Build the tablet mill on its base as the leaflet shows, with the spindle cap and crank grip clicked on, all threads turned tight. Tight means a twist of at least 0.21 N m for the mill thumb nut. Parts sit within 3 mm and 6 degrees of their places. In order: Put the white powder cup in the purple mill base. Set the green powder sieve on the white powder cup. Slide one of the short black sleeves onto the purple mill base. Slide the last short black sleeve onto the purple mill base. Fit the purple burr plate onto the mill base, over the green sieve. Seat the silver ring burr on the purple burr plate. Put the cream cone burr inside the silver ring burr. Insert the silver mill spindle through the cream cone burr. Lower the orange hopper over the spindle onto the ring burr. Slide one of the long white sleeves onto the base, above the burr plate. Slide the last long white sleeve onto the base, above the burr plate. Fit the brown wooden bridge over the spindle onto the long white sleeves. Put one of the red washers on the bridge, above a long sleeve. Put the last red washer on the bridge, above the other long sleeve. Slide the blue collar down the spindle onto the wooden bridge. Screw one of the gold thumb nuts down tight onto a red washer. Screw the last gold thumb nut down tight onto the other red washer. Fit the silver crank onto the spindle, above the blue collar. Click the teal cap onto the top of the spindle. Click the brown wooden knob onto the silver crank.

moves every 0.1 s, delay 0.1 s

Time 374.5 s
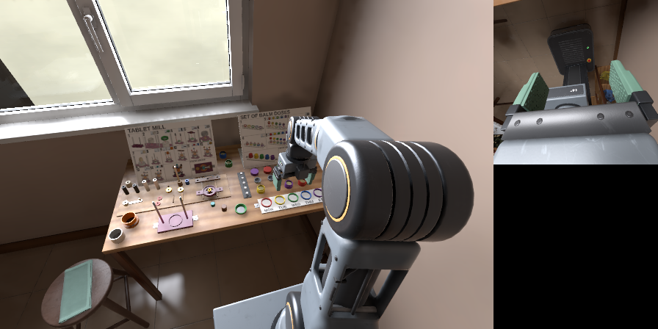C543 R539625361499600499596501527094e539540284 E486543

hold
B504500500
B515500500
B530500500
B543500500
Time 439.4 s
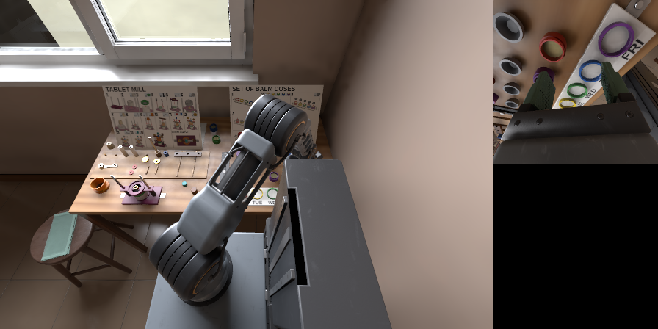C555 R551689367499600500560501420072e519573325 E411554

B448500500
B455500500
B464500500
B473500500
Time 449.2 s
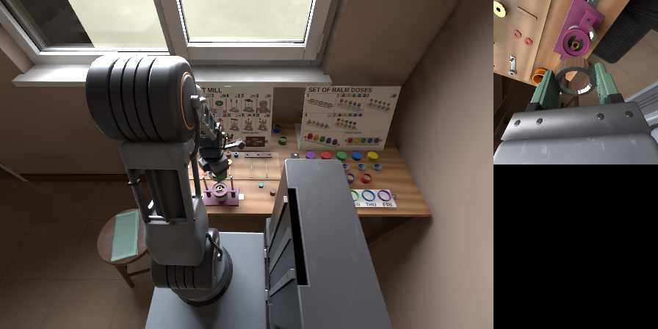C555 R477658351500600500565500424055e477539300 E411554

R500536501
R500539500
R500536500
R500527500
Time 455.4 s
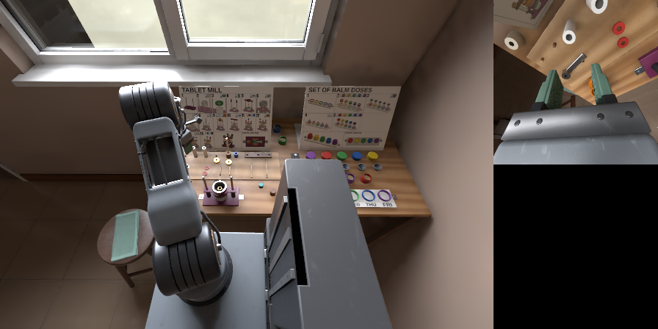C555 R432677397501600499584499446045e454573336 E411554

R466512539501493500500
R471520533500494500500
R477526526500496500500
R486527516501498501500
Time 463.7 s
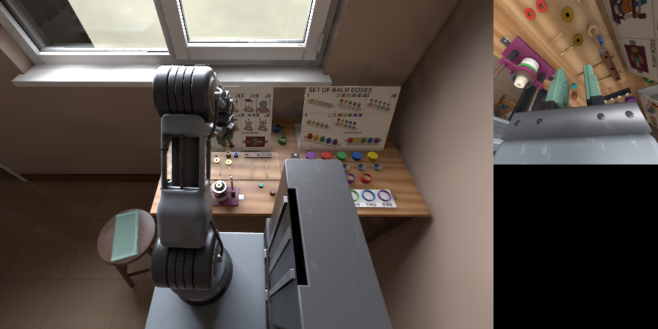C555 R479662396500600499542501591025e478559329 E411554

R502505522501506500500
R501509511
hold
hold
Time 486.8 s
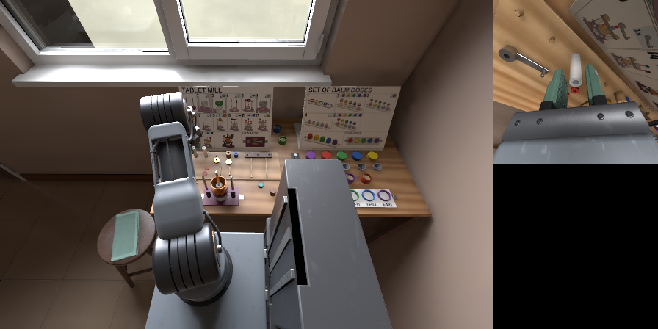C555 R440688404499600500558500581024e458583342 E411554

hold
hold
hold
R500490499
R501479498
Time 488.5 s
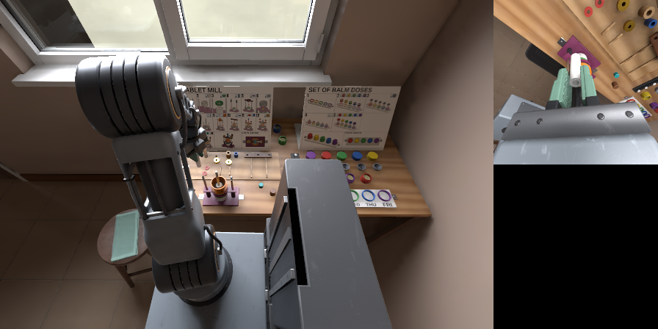C555 R457651364499600500558500582017e471542304 E411554

R512489471
R507500482
R503503492
hold
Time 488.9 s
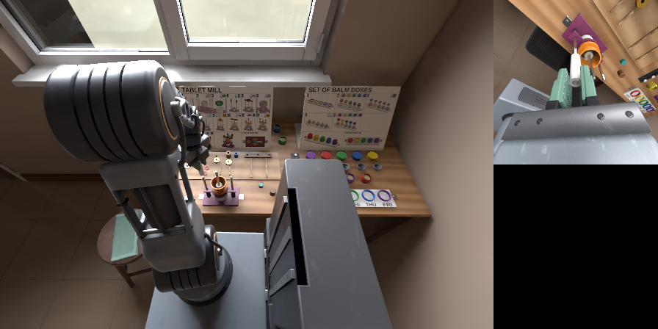C555 R463646351500600499557501582017e474537291 E411554

R500500500
hold
hold
R500502500
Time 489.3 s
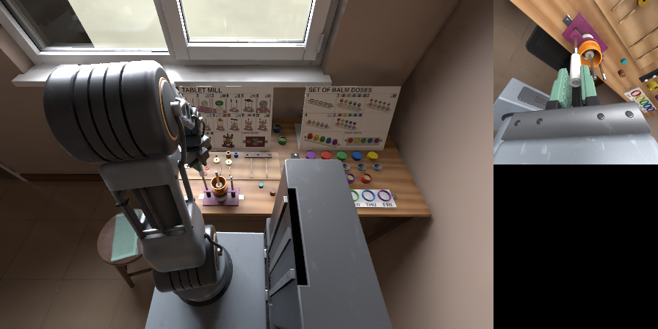C555 R463646351500600499557501582017e474537291 E411554

R500504500
R500505500
R500504500
R500504500
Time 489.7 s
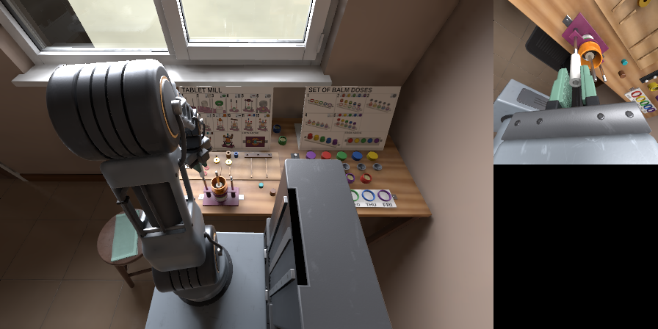C555 R463647351500600499557501582017e474537292 E411554

R500505500
R500505500
R500505500
R500505500
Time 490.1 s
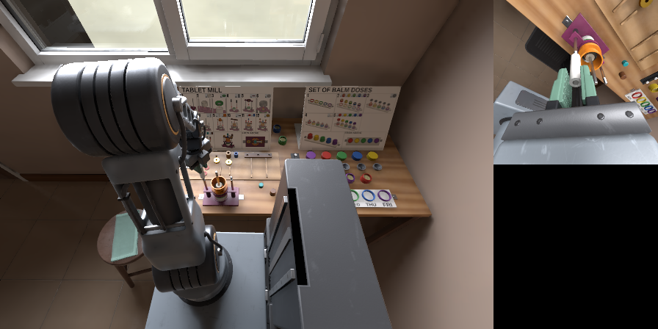C555 R463649351500600499557500582017e473538294 E411554

R500504500
R500502500
hold
hold
R500510500
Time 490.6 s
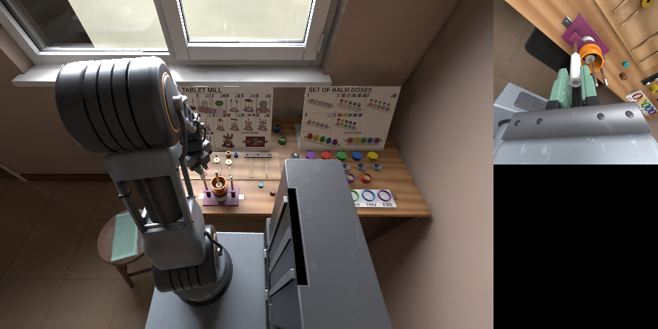C555 R463651351500600499557500582017e473538295 E411554

R500522500
R500534500
R500540500
R500537500
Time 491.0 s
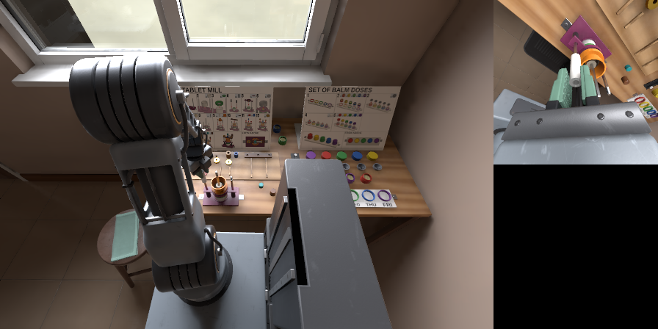C555 R463659351500600499557501582017e472541302 E411554

R500528500
R500517500
R499511500
hold
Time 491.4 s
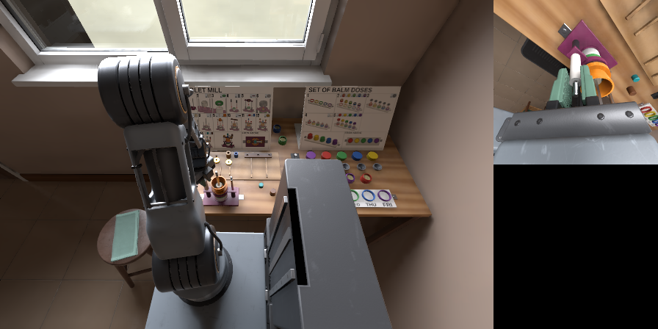C555 R463672351500600499557500582017e470546313 E411554

hold
R500501501
hold
R500500500
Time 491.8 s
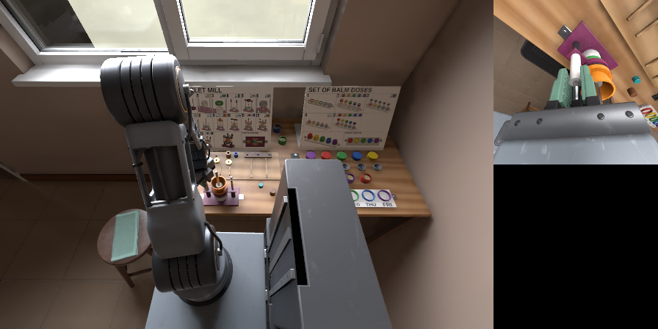C555 R463673351500600499557500582017e470547314 E411554

hold
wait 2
R500500500500500500510
hold
hold
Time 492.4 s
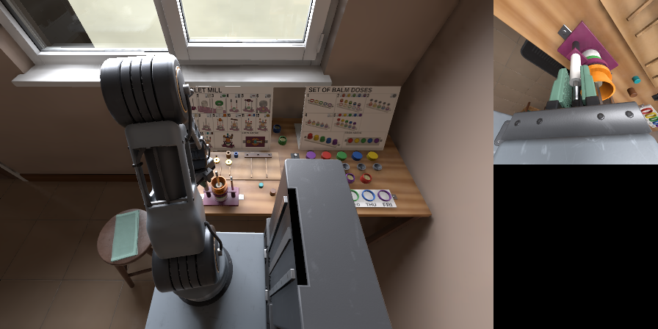C555 R463673351500600500557500582017e470547314 E411554

hold
R500499500500500500508
R500491500
R500481501
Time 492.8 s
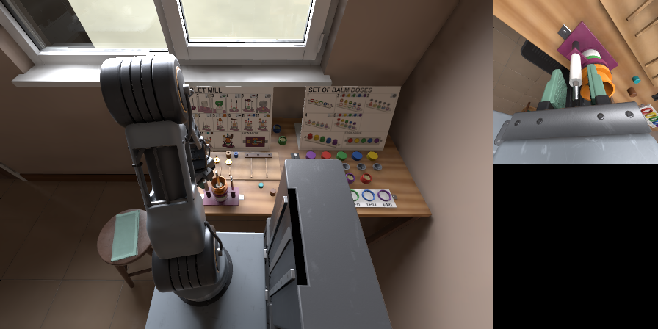C555 R463673351500600500557500582034e470547314 E411554

R499471505
R498466511
R496473523500501500500
R494486535500502500500
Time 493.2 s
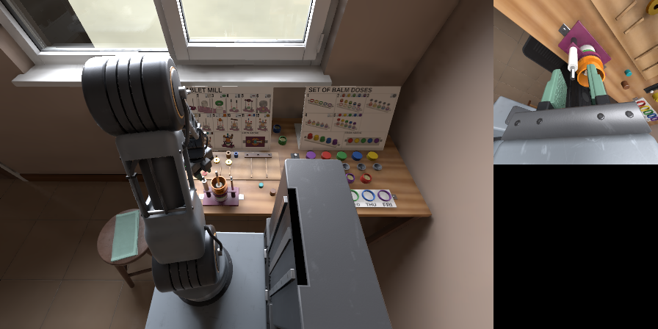C555 R463660354500600500557500582034e471542306 E411554

R492502544500502500500
R492513547500502500500
R492519547500503500500
R492520547500503500500
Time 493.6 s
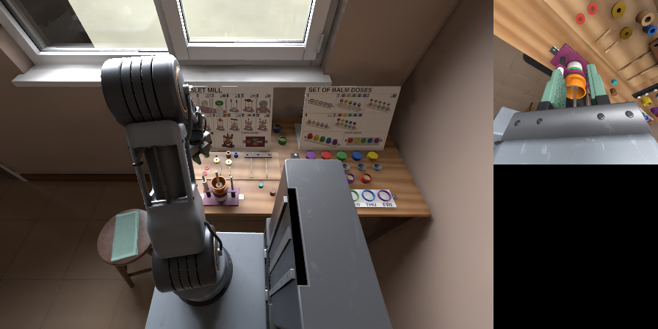C555 R459660370500600499559500581034e470547315 E411554

R492521547501503501500
R492522546501503501500
R493523545
R493524543501502500500
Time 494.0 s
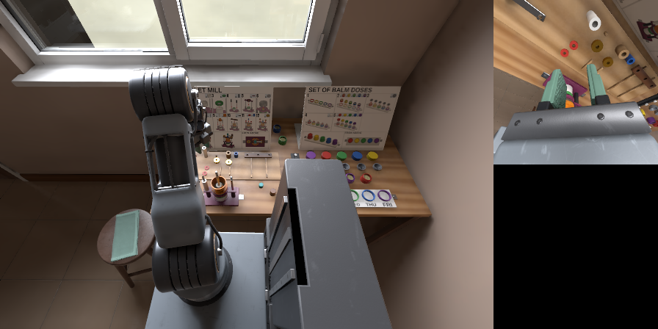C555 R455669390499600499563501578034e467561330 E411554

R494522532501502500500
R496519520
R498511509501501500500
hold
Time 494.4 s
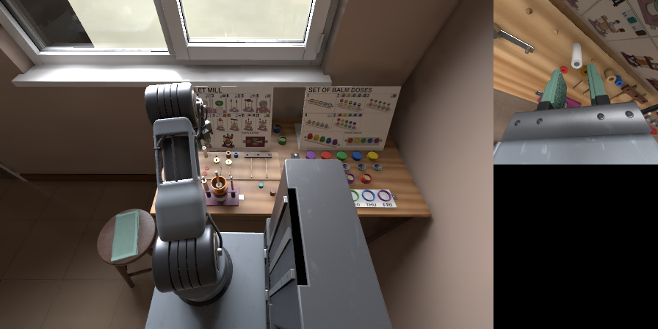C555 R453678403499600499564501577034e465574339 E411554

R500500500
hold
R500501500
R500508500
R500517500
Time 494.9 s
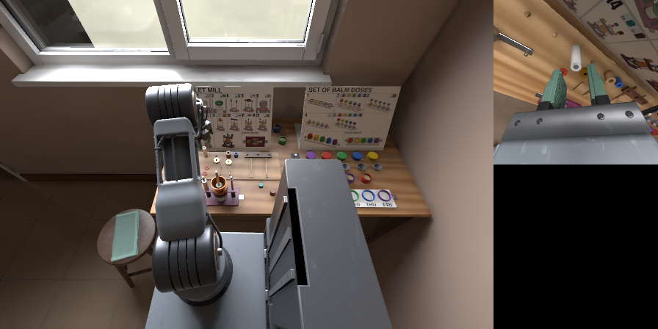C555 R452679404499600500565500576034e465575340 E411554

R500521501
R500518501
R500512500
hold
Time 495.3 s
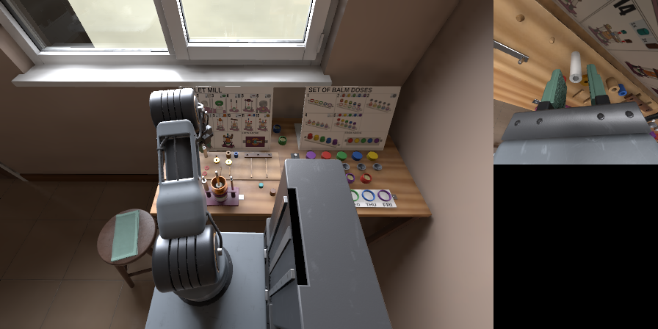C555 R452687404499600500565501576034e465580342 E411554

hold
R500499500500500500477
hold
hold
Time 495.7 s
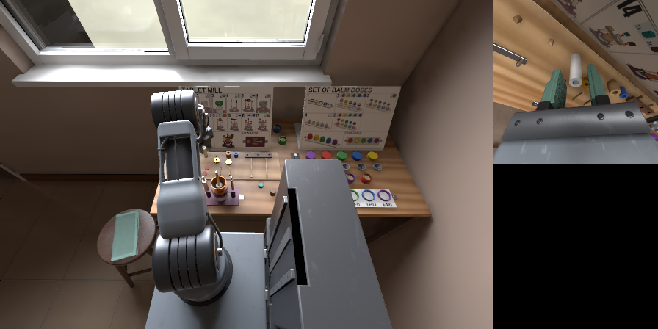C555 R452688404499600500565500576034e465581343 E411554

hold
hold
hold
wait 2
R500491499500500500490
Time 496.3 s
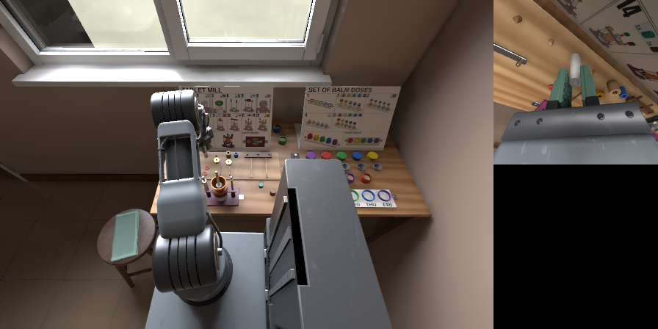C555 R452688404499600500565500576017e465581343 E411554

R501482498
R505472493
R510467486
R516466475
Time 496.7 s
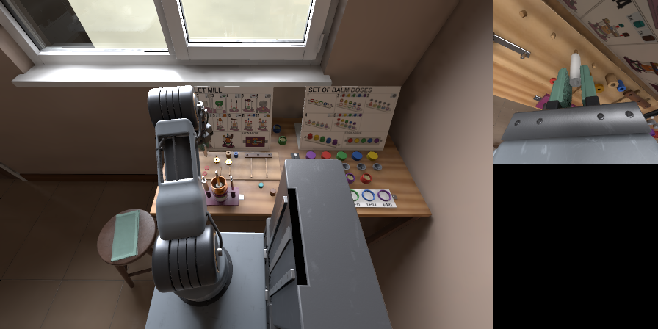C555 R453681403499600500565500576017e465576340 E411554

R521470466
R524473462499499500500
R526474462
R525475462
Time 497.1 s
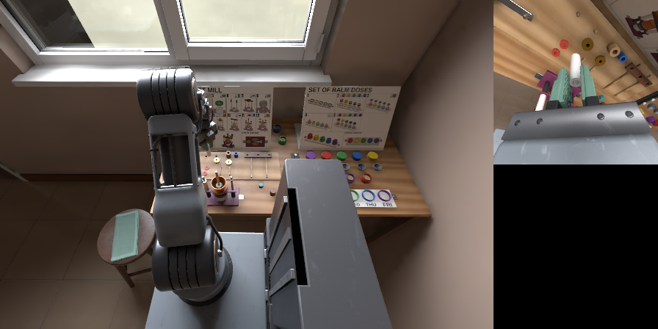C555 R462668391499600500565500576017e470560329 E411554

R525475461
R525475461
R525475461
R526475462
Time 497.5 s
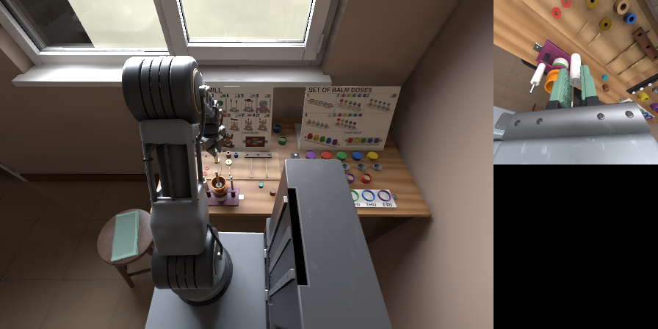C555 R473657375499600500564501577017e476547315 E411554

R525475462
R524477463499499499500
R522481466
R517492475
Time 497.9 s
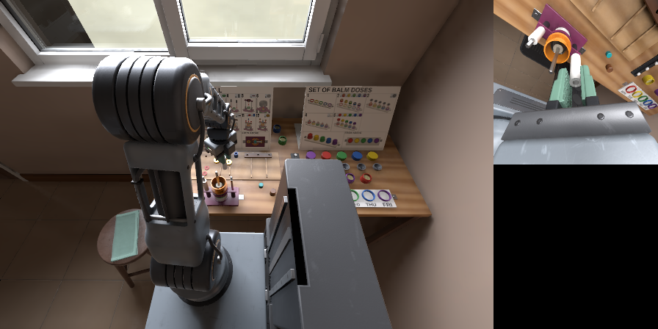C555 R484647359499600500564500577017e479539297 E411554

R510501485
R504504494
hold
hold
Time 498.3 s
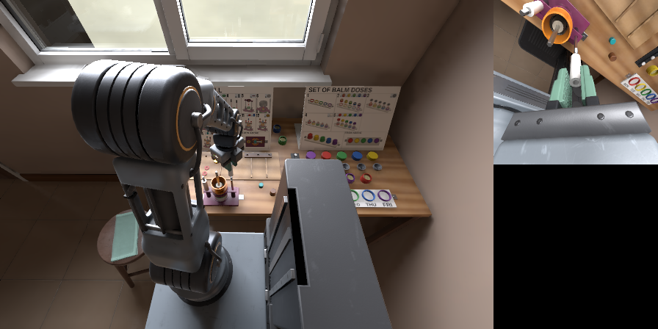C555 R489645352500600499564501577017e480537291 E411554

hold
R500501500
R500503500
R500505500
R500505501
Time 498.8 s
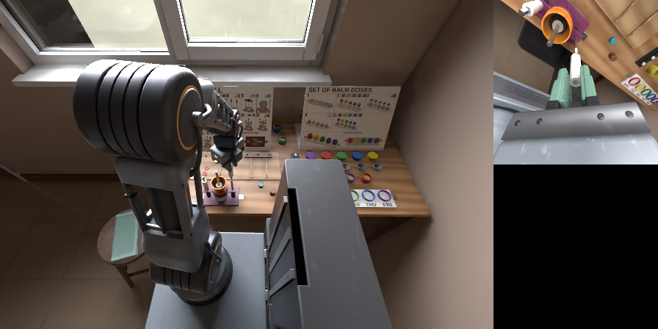C555 R489646352500600499564501577017e480537292 E411554

R500505500
R500504500
R500504500
R500504500
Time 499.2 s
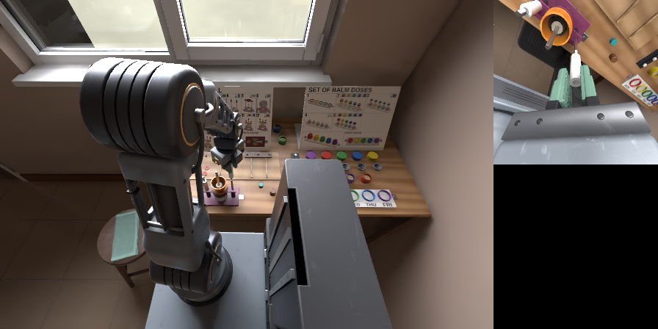C555 R489648352500600499564501577017e480538293 E411554

R500505500
R500505500
R500504500
hold
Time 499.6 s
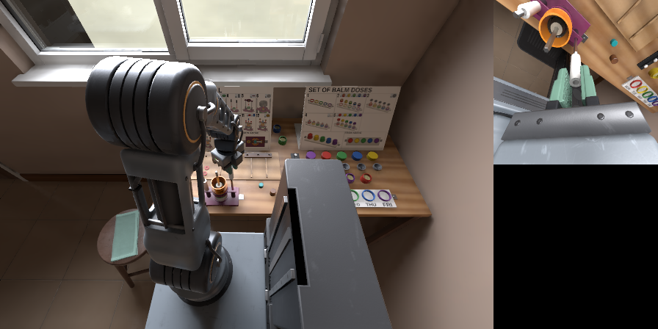C555 R489650352500600499564501577017e481538295 E411554

hold
hold
R500510500
R500522500
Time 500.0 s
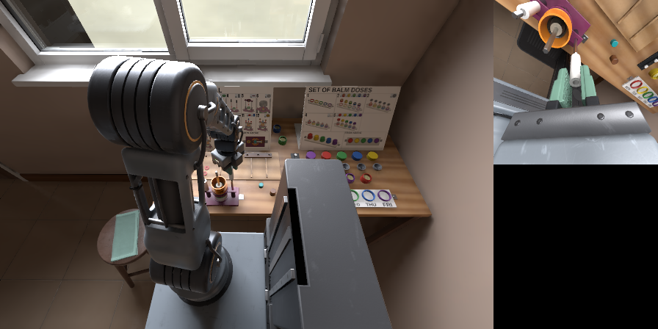C555 R489651352500600499564501577017e481538295 E411554

R500534500
R500539500
R500536500
R500528500
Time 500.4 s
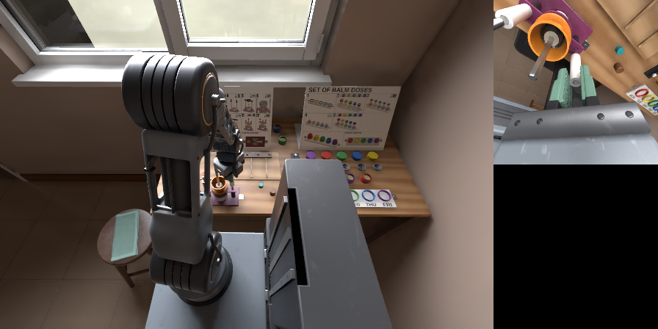C555 R489664352500600499564501577017e483543306 E411554

R500518500
R500511500
hold
R500501500
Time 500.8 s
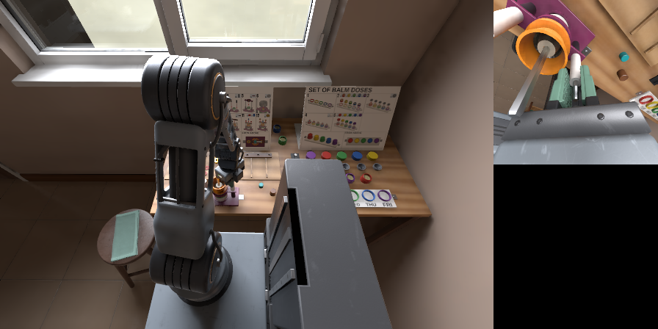C555 R489673352500600499564501577017e484547314 E411554

hold
hold
hold
R499501500500500500510
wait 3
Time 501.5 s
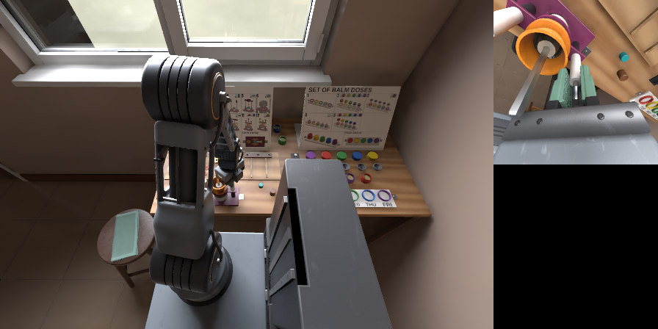C555 R489673352500600500564500577017e484547314 E411554

R500501500
hold
R500493500500500500513
R500481500
